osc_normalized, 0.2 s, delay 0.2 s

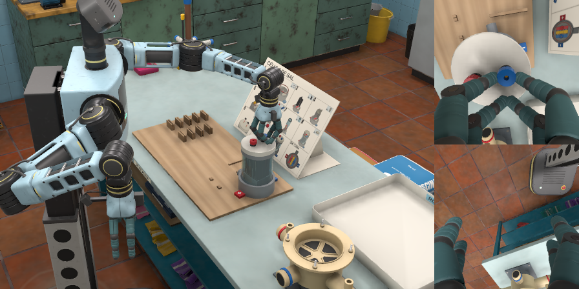R 132 -491 318, 0 0 -100, 0 100 0, 112, tips 19 -66 131, 19 66 131, -19 66 131, -19 -66 131. L 581 66 226, -1 1 -100, 96 27 -1, 18, tips 19 17 131, 19 -17 130, -19 -4 130, -19 6 130. Base. Camera 248 -1570 1248, 8 84 -53, 100 -10 0

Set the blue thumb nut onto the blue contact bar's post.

[0.000, 0.000, 0.000, 0.000, 0.000, 0.000, -1.00, 0.000, 0.000, 0.000, 0.000, 0.000, 0.000, 0.000, 0.000, 0.000, 0.000, 0.000, 0.000, 0.000, 0.000, 0.000, 0.000, 0.000, 0.000, 0.95, 0.000, 0.037, 0.016, 0.000, -0.063, 0.040, 0.000, -0.062, 0.040, 0.000, 0.063, 0.039, 0.000, 0.000, 0.000]
